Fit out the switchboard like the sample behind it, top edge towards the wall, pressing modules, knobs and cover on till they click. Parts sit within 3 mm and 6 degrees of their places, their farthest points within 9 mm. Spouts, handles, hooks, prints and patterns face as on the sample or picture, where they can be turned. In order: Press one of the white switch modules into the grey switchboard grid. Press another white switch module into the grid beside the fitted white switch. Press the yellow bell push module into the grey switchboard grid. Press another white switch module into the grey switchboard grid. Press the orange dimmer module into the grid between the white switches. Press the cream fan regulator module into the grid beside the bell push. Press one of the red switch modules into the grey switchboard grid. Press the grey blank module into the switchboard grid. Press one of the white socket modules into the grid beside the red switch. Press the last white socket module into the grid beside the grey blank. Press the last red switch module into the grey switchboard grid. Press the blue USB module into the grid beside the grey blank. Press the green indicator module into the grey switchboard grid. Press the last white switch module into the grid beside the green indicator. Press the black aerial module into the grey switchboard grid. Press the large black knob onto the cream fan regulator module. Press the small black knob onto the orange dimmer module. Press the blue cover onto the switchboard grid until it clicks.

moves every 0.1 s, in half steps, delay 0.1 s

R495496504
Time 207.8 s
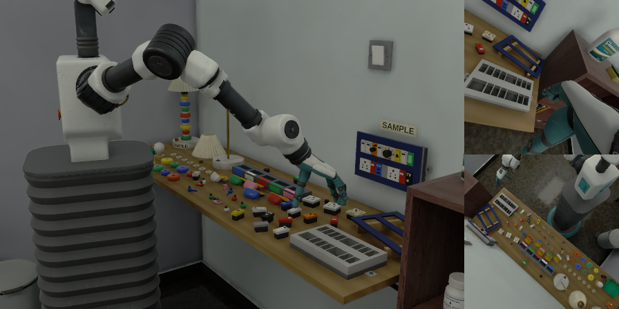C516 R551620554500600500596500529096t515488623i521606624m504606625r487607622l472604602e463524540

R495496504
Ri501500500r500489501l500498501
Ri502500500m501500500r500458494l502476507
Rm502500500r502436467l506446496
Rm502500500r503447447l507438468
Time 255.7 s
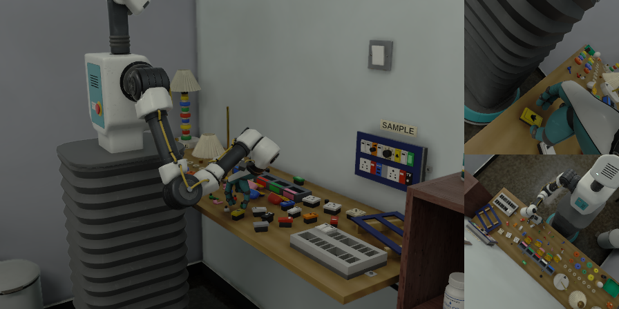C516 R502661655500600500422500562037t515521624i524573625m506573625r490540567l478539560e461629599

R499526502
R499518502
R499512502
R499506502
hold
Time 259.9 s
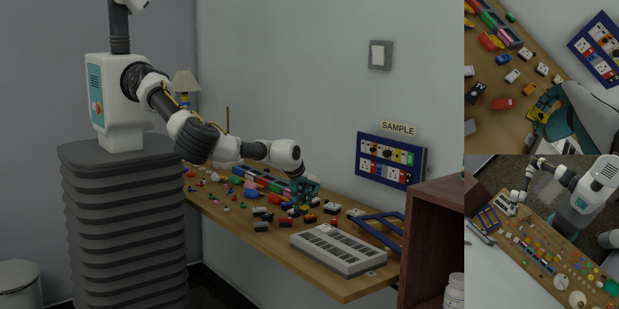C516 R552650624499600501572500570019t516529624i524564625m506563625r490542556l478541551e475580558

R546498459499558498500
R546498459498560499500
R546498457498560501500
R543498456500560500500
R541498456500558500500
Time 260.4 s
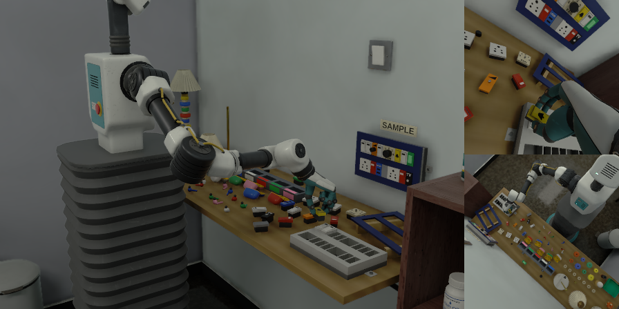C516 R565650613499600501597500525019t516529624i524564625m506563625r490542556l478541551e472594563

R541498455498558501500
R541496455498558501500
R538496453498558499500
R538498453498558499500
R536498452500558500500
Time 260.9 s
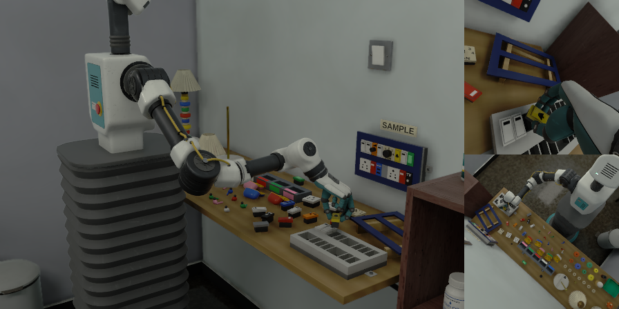C516 R575650600500600500597500474019t516529624i524564625m506563625r490542556l478541551e475606575

R536498452500558500500
R533496451498558501500t500514496m500494498r500501500l500501500
R529500452498556501500
R528502454498554501500
R524512460500546500500
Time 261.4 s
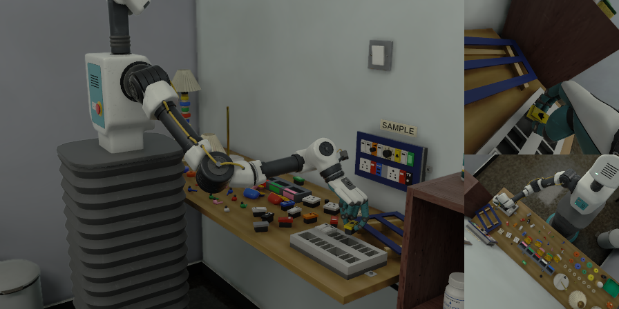C516 R584651587500600501572501430019t515530624i524564625m507564625r490543556l478542551e485611590

R516524470499534498500
R507524481498522499500
R502512491
hold
hold
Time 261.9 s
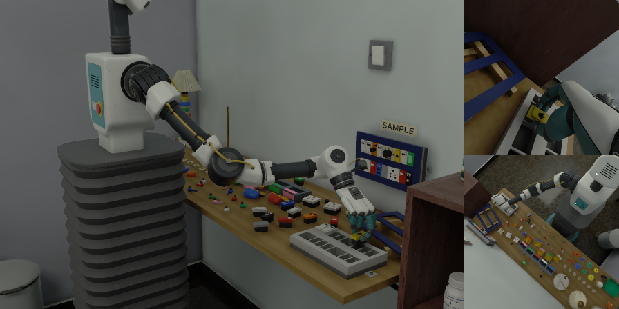C516 R588656581500600500555500416019t515530624i524564625m507564625r490543556l478542551e492610600

hold
hold
hold
R496494501t502513497m499493498
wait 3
R496498501
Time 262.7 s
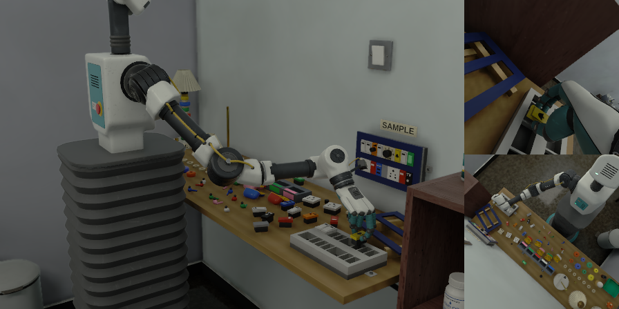C516 R587655581500600500555500416019t515529624i524564625m506563626r490543556l478542551e492610600

R497502497500498500500
R497506497
R497506497
R496508501
R496508501
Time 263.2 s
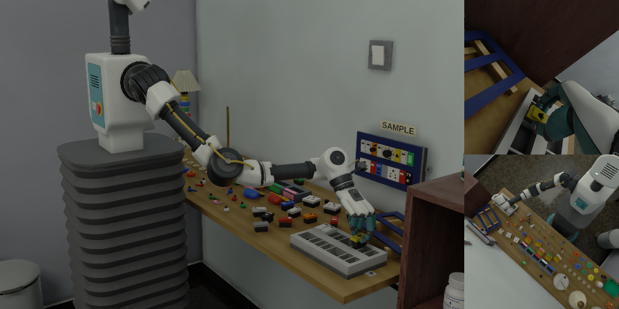C516 R587657581500600500556500417019t515529624i524564625m506563626r490543556l478542551e491611600

R496508501
R496508501
R496510501
R496508501
R498494501
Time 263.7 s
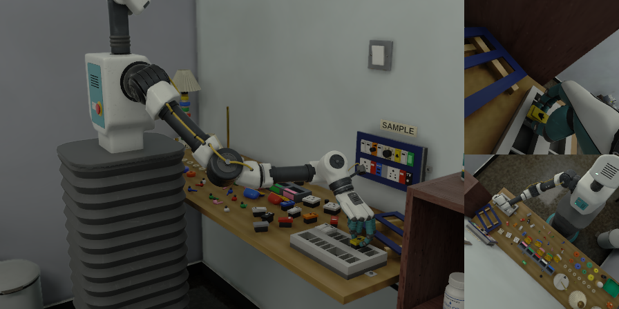C516 R587659581500600500556500417019t515529624i524564625m506563625r490543556l478542551e491611601

hold
hold
hold
hold
hold
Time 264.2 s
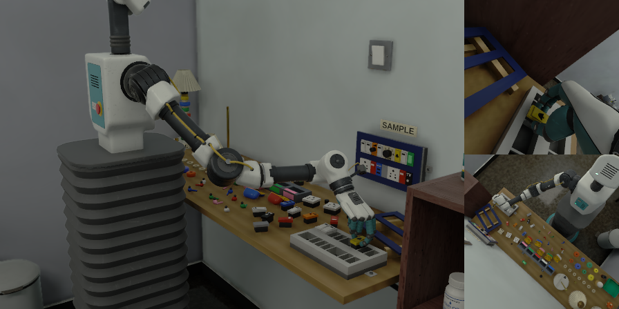C516 R587659581500600500556500417019t515529624i524564625m506563625r490543556l478542551e491611601

R497498503t501508498i499496499m500497499
Rt500501500i500499500m500499500
Rt500498500i500502500m500502500
Rt500496500i500504500m500504500
Rt500495500i500506500m500506500r500499502l500499501
Rm500506500r500500504l500499502
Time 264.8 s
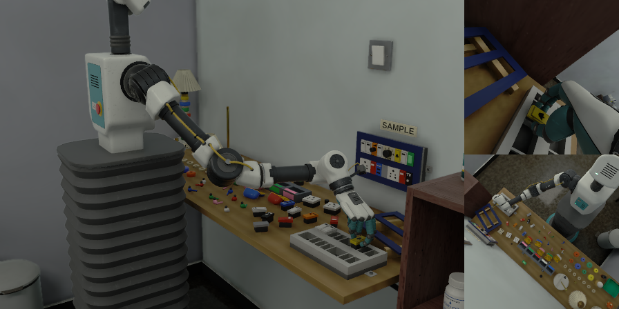C516 R587659581500600500556500417025t515526624i524567625m506566626r490543556l478542551e491611601

Rt500498500i500502500m500503500r500499503l501498505
Rr500498506l501499503
R498480501r500498505l501499505
R498452501m500499500r500499505l501499504
R491442505r500500502l501499504
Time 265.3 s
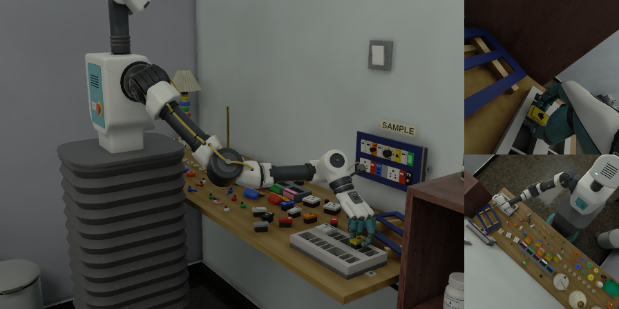C516 R587657581500600500555500417032t515524624i524570625m506570626r490540563l478540556e491611600

R477462513r500500502l500500502
R468488520l500500501
R472496517
R483498511
R492504507
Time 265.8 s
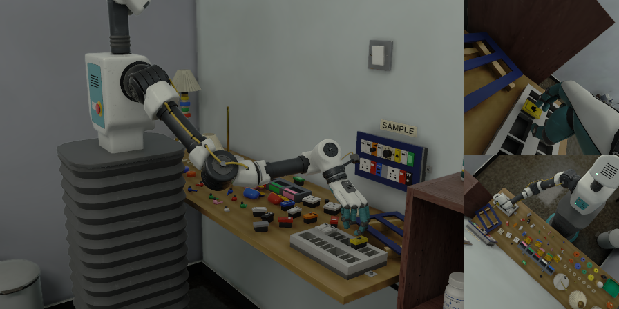C516 R582651584500600500556500417031t515523624i524570625m506570626r490540566l478539559e488612595

R497512503
R498520501
R498524501
R498526501
R496530501
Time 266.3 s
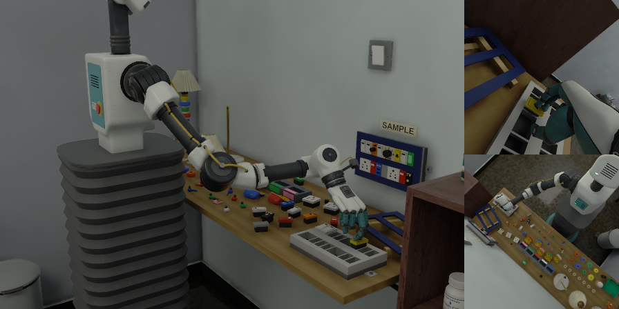C516 R582656584500600500556500417031t515523624i524569625m506569625r490540566l478539559e487613596

R494538502
R497532503
R495532504i500502501m501502501
Ri500503501m501503501
Ri500503501m501503501
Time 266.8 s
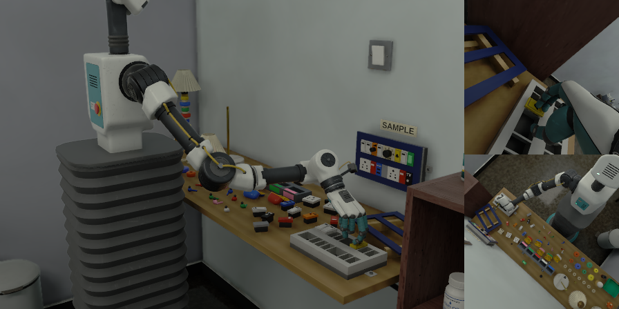C516 R582659584502600499555498417030t515523624i523568625m506569625r490540566l478539559e487614598

Rm500501500
R493518506t500497500i501508502m500504500
R495502506i501509502m499505500
R495482506t500498500i501509502
R499470502i501509502m500501500
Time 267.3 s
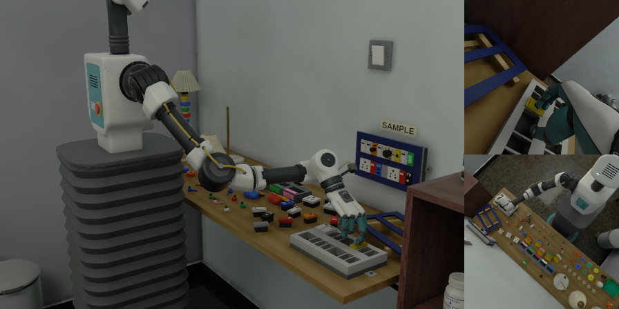C516 R582659584501600499556499417036t515521625i523571625m506573625r490540566l478539559e486614597

R499464502501498502500i500502500m500499500
R489464512500488500500i500497499
R476464526500476500500i500495499
R464472540500460500500
R455482553502448501500
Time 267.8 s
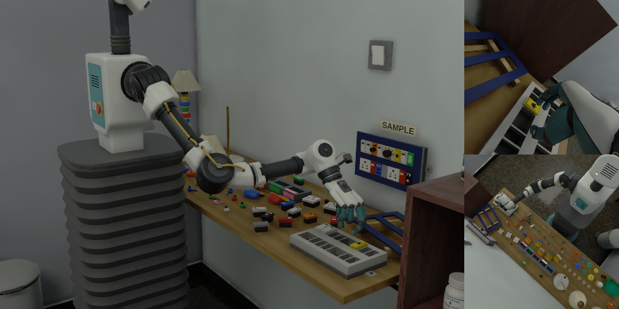C516 R580651587500600500564500424037t515521624i524574626m506573625r490540566l478539559e485613592

R451492558502442501500
R449496561500440500500
R451498560500440500500
R451496560501440502500
R452496562502438501500
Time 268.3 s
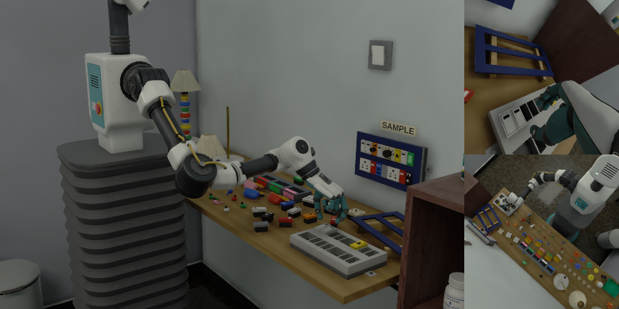C516 R568650602500600499594500465037t515521625i524573626m506573625r490540566l478539559e473609575

R452498562502438499500
R452498562502440499500
R452498562501440502500
R452498562501440502500
R454498562502440499500
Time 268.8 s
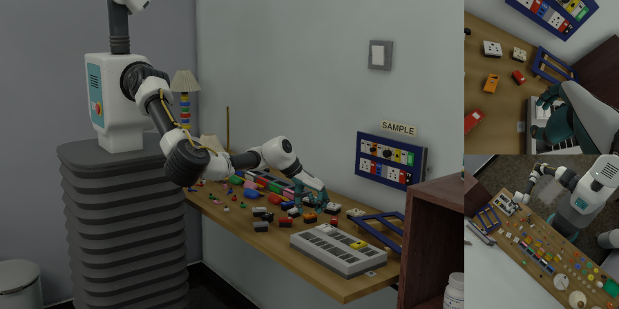C516 R555650617500600499599500517037t515521625i524573626m506573625r490540566l478539559e468596562

R454498562502440499500
R454498562500440500500
R454496562501440502500
R452496562501440502500
R452498562500440500500
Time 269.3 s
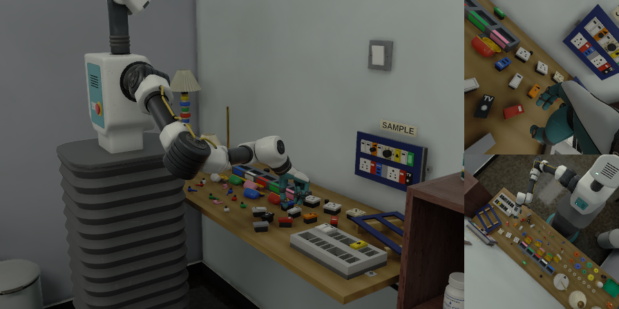C516 R543650632500600500576501565037t515521625i524573626m506573625r490540566l478539559e469590559

R452500562502440499500
R454498562502438499500
R454498562500438500500
R452498562500440500500
R452498562501440502500
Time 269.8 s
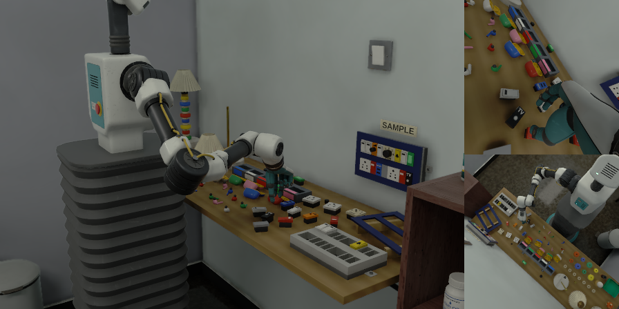C516 R531650647500600500533500594037t515521625i524573626m506573625r490540566l478539559e467603567

R454502557498442501500
R458508554500446500500
R465524544500458500500
R476536532500470500500
R487534519498482501500
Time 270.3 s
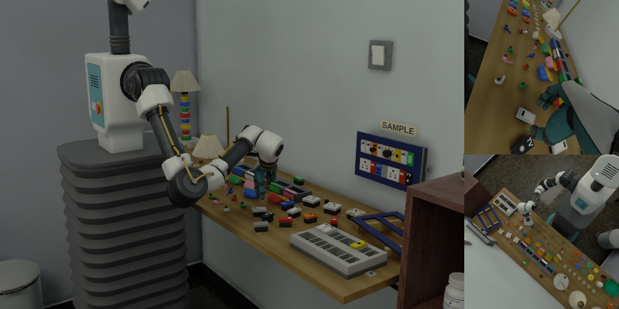C516 R521654660500600500489500599037t515521625i524573626m506573625r490540566l478539559e465622587

R494518508
R498506501
hold
hold
hold
hold
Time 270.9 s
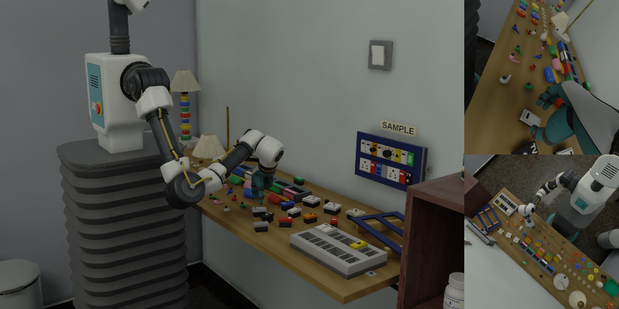C516 R520658661500600499484501599037t515521625i524573626m506573625r490540566l478539559e463626594

hold
hold
R501500502
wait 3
R499516504
R500534506
